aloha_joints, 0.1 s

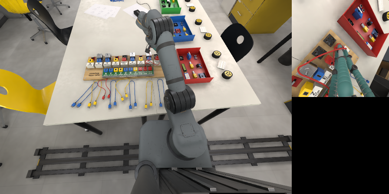R joints -11 -8 54 65 -56 85 4, 675 30 69, 4 -50 -86, 3 -86 50, 19. Torso joints 635. Base. Head 0 63. Camera 3 169 699, 45 0 -89, 0 -100 0
[-0.187, -0.134, 0.936, 1.135, -0.972, 1.492, 0.068, 0.15, 0.635, 0.000, 0.000, 0.000, -0.001, 1.101]

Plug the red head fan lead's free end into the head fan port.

[-0.189, -0.133, 0.935, 1.133, -0.973, 1.496, 0.065, 0.23, 0.635, 0.000, 0.000, 0.000, -0.001, 1.101]
